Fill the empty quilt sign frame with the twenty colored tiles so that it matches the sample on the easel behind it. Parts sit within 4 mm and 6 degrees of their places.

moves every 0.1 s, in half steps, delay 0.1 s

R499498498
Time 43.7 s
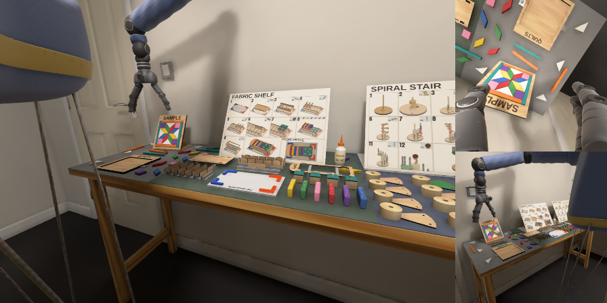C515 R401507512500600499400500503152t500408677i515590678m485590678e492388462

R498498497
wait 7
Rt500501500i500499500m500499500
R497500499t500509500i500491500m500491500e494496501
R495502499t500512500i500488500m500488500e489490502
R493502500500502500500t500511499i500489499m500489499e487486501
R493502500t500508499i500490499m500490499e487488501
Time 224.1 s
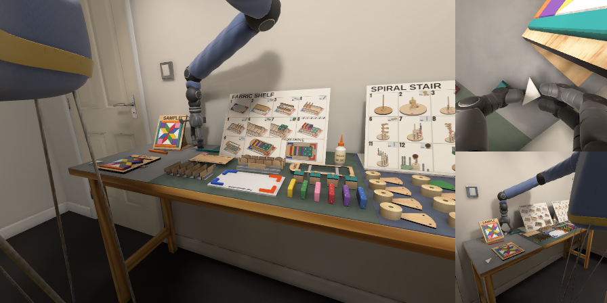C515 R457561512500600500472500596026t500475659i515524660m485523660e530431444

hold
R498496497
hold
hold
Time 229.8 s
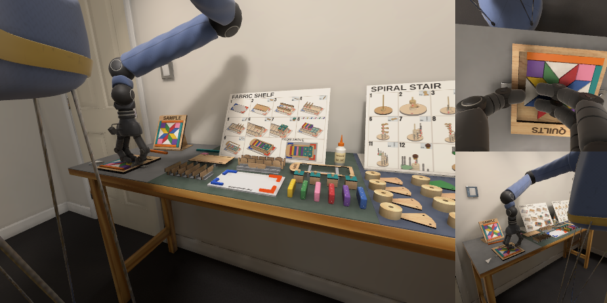C515 R400558450499600500409499542018t500478659i515518660m485518660e499429459

R436468517500518500500
R407472524500526500500e417492525
R388482530502530499500e393496527
R380490533502532499500e380476528
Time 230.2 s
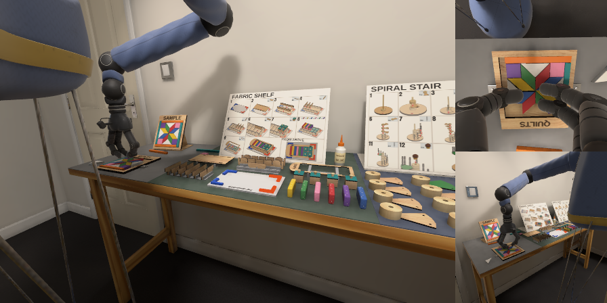C515 R386552454499600500417499555026t500475659i515523660m485523660e483427464

R380500533500532500500e379480522
R383506533500532500500e387502512
R397520525501528502500e407528503
R414532522501524502500
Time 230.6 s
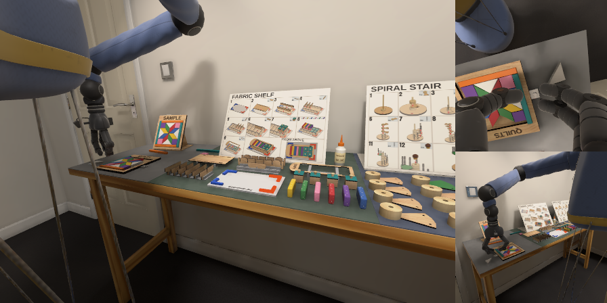C515 R359554462500600499433501575026t500475659i515524660m485523660e458427468

R445534513503516501500
R474530506503508501500
R491520501
R497510499
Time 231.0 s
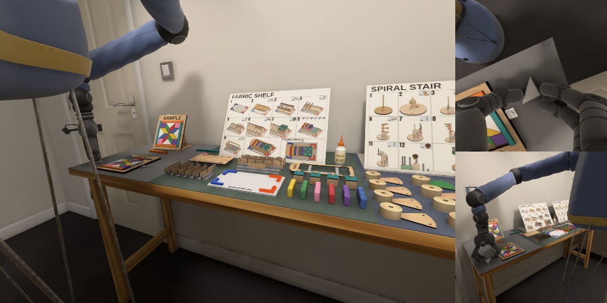C515 R351560464500600500440500580026t500475659i515524660m485523660e450433467

hold
hold
hold
R501498497t500507500i500495500m500495500
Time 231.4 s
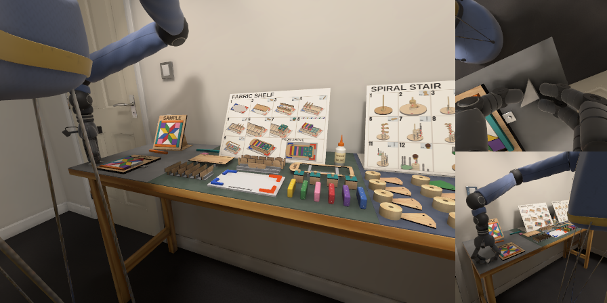C515 R351561464500600500439500580026t500475659i515524660m485523660e450433467

R504500495
Ri500495500m500495500
Rt500503500i500495500m500495500
Rt500502500i500495500m500495500
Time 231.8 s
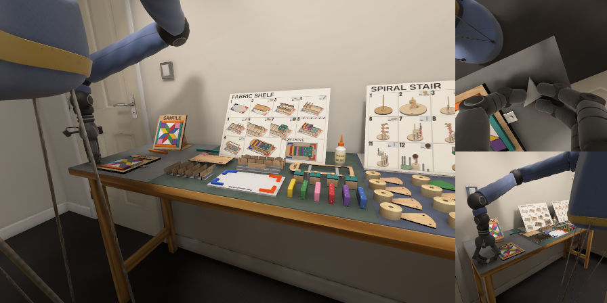C515 R351561464500600500439500580014t500481659i515518660m485518660e451433467

Rt500499499i500500499m500500499
Rt500501497i500499498m500499498
Rt500503497i500498498m500498498
Ri500497499m500497499
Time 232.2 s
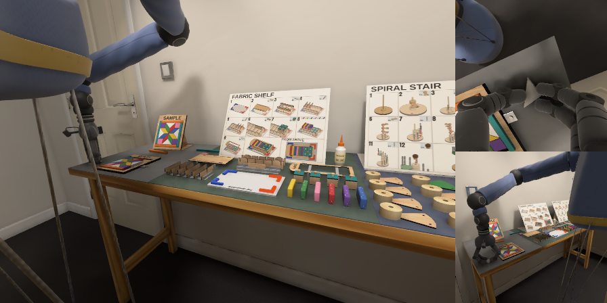C515 R351561464500600500439500580014t500481658i515517659m485517660e451433467

Rt500504499m500496499
Ri500496499
hold
Rt500504498
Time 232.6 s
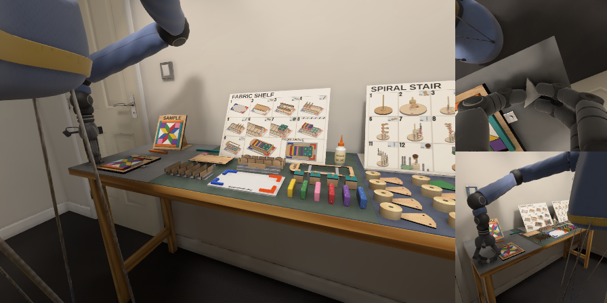C515 R351561464500600500439500580013t500481658i515517660m485517660e451433467

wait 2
R499496498
R499492498
R501486497500498500500
R503480498500492500500
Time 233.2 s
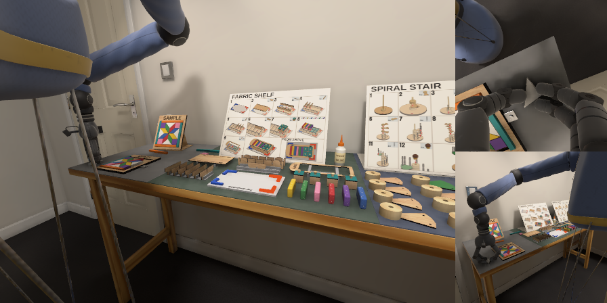C515 R352559464500600500438500579013t500481658i515517660m485517660e452433467

R518472499500472500500
R535468500500450500500e529456506
R552470502500430500500e541444506
R561474502499418498500
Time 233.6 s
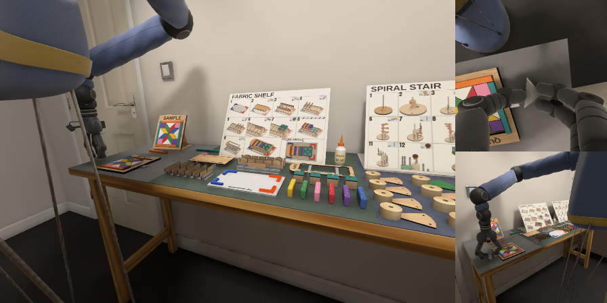C515 R359554464499600500416499555013t500481658i515517660m485517660e458424468

R563484501499412498500
R564490502499410498500e548454500
R564496502499408498500e543456498
R564498502499410498500
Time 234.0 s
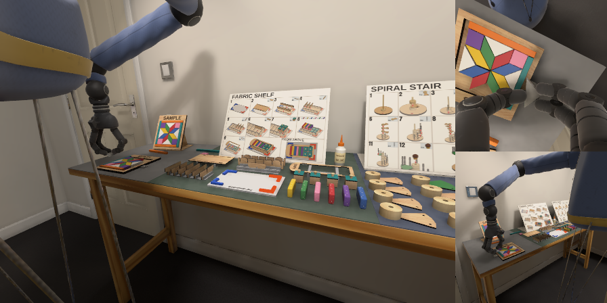C515 R372552465500600500400500492013t500481658i515517660m485517660e467414468

R564498502499410498500e542460496
R563500501499410498500e541460495
R564504502500410500500e540464493
R563512501497414499500e535470493
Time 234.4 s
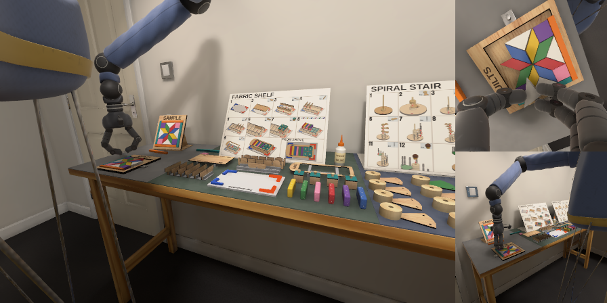C515 R388554466500600500432500426013t500481658i515517660m485517660e476405467

R552512502499428498500e534486494
R537516499499446498500e544524493
R520512498500468500500e534530494
R508506498500486500500e517518497
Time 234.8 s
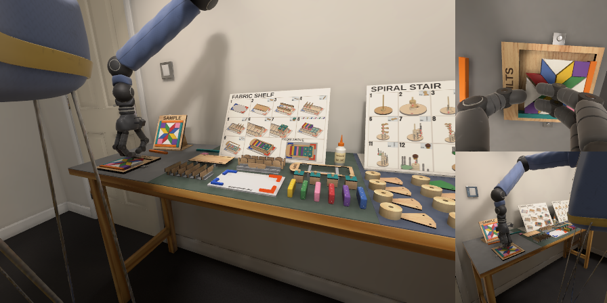C515 R395557466500600499460499408013t500481658i515517660m485517660e483407466

hold
hold
R497496499
hold
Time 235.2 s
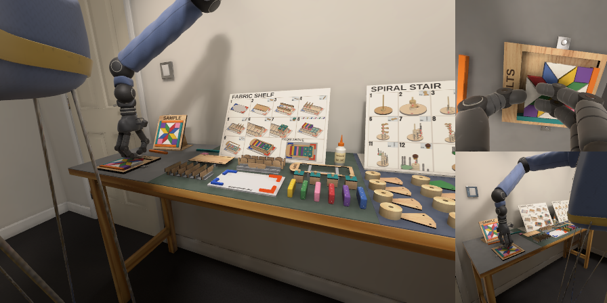C515 R395557466500600499462499408013t500481658i515517660m485517660e483407466

hold
hold
R497502499502504499500
R498506501502506499500
R497508499500504500500
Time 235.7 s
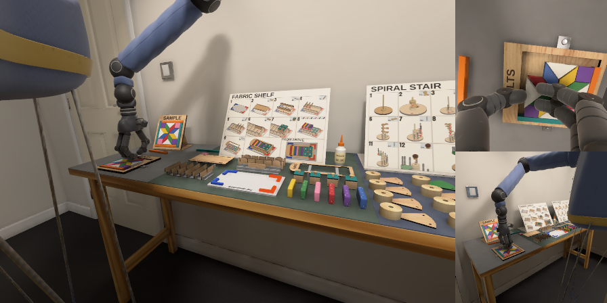C515 R395558466500600500460500409013t500481658i515517660m485517660e483408466

R498508497500502500500
hold
R498502497
hold
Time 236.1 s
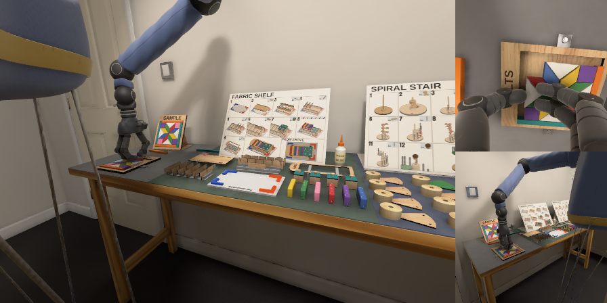C515 R395559466500600500459500409013t500481659i515517660m485517660e483409466

hold
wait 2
Rt500503499i500497499
R499496498t500501500i500499500m500499500
R499494498t500499500i500501500m500501500
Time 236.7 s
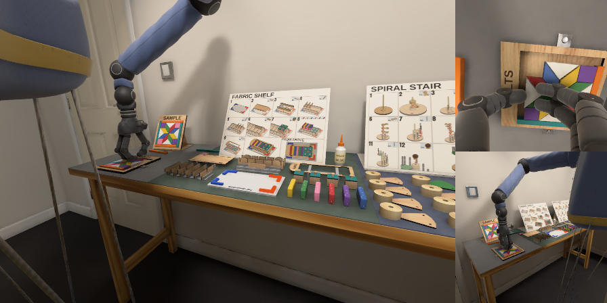C515 R395559466500600500459500409013t500481659i515517660m485517660e483409466

R499490498500502500500t500498500i500503500m500503500
R512478500500508500500t500496500i500504500m500504500
R529466502500518500500t500493500i500508500m500508500
R559458505500540500500
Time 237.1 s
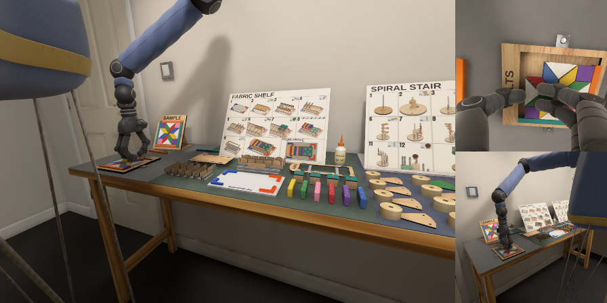C515 R398555466500600500453500412022t500477659i515521660m485521660e487407465

R587460510500558500500e600484469
R609474513500570500500e618492459
R619488514500576500500e618504452
R622494515500580500500e619506447
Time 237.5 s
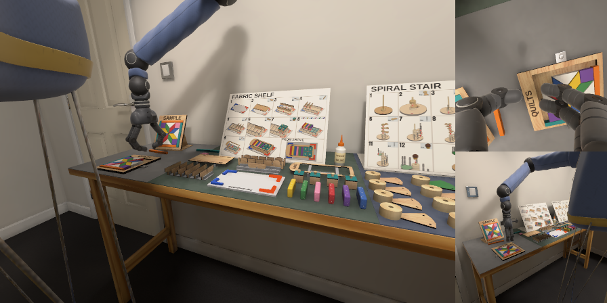C515 R420549469499600500417499444030t500473659i515526660m485526660e511404456

R624498514500582500500
R623496516500580500500
R623506512499580498500
R619508514499578498500
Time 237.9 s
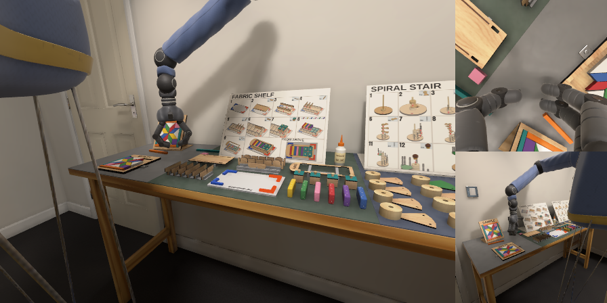C515 R447550472499600500400499501030t500473659i515526660m485526660e535407443

R611520512500572500500e579514440
R589532511500558500500e554516454
R564536507502542499500
R534526503501524497500
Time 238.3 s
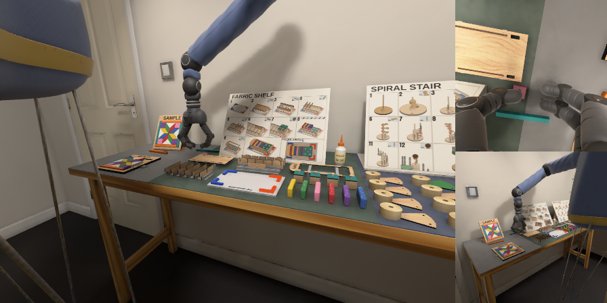C515 R465555475499600500409499541030t500473659i515526660m485526660e548411432

R512514500
R500502500
hold
hold
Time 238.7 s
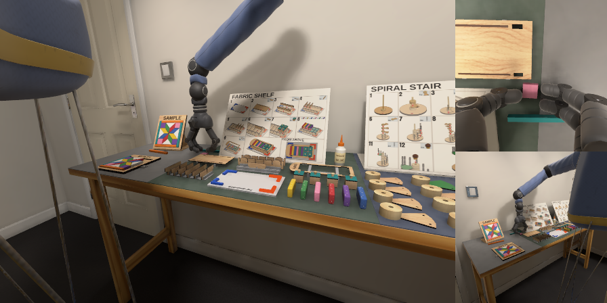C515 R468558475500600500412500547030t500473659i515526660m485526660e548412432

hold
R499502498500502500500
R499508498
R500512496
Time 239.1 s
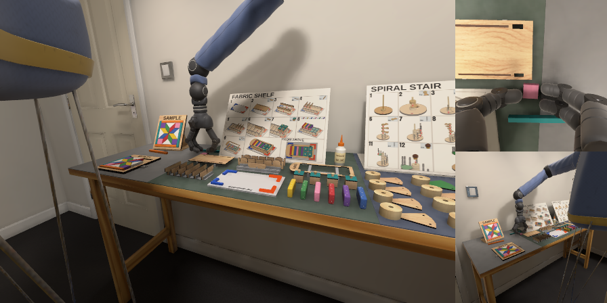C515 R469560475500600500412500548030t500473659i515526660m485526660e548413432

R500510496
hold
hold
hold
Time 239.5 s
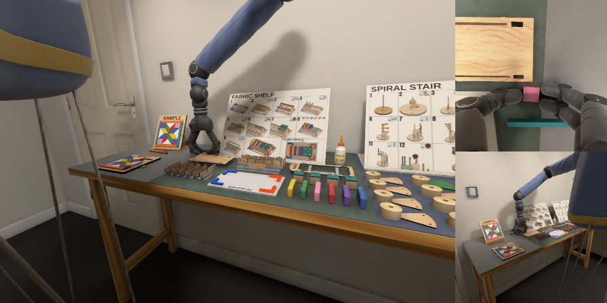C515 R469561475500600500412500548030t500473659i515526660m485526660e548414432

R498498497500502500500t500507500i500495500m500495500
hold
Ri500495500m500495500
Rt500499499i500499499m500499499
Rt500501498i500498499m500498499
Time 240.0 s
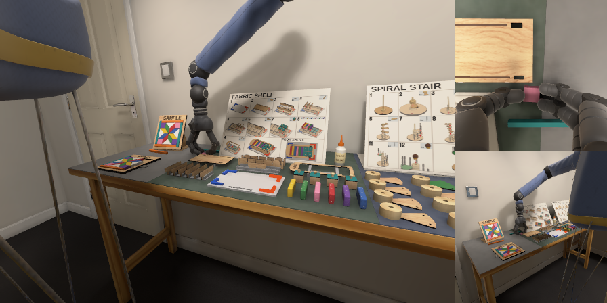C515 R469561475500600500413500549022t500477659i515522660m485522660e548414432

Rt500502498
Ri500498499
Rt500504498i500497499m500497499
hold
Rt500505498i500496499
Rm500496499
R497496499
R497494499
R497490499
R496482498
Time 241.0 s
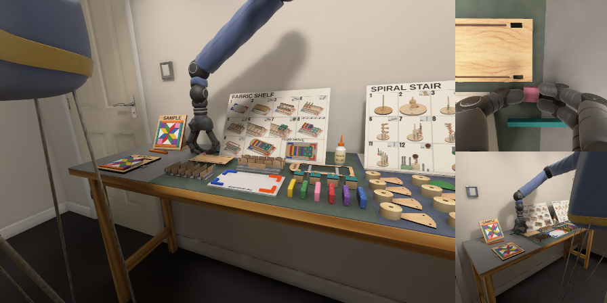C515 R469560475500600499413500549022t500477659i515522660m485522660e548414431

R484474496
R467470496e490488510
R447472492500498500500
R425476486e458494536
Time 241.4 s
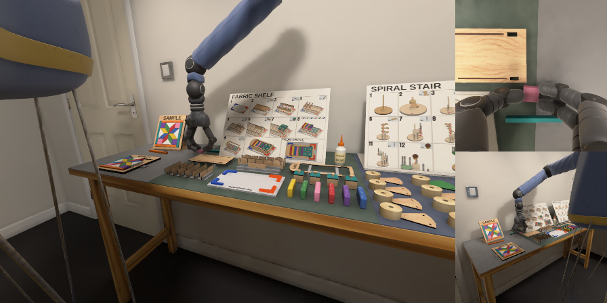C515 R463555474499600500412500548022t500477659i515522660m485522660e546412434

R401482477500498500500e444500547
R385486474500498500500e430504555
R376492470500496500500e416516558
R373498468e407522559
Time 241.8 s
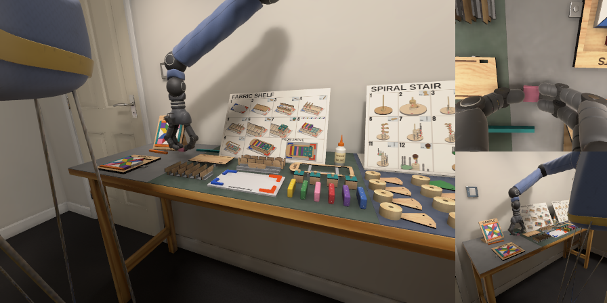C515 R440553469499600500411500546022t500477659i515522660m485522660e531412445

R373502468500496500500e403522556
R374508467e397524553
R386510471e405526544
R405510476501498502500e423528531
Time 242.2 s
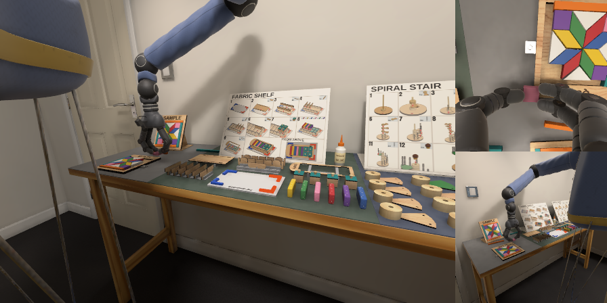C515 R414555463500600500411500545022t500477659i515522660m485522660e509417457

R437510483e450524517
R471508489
R491502496
hold
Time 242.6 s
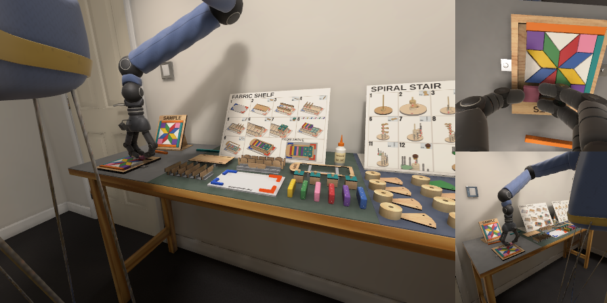C515 R406557461499600500410499544022t500477659i515522660m485522660e502420460

hold
hold
hold
hold
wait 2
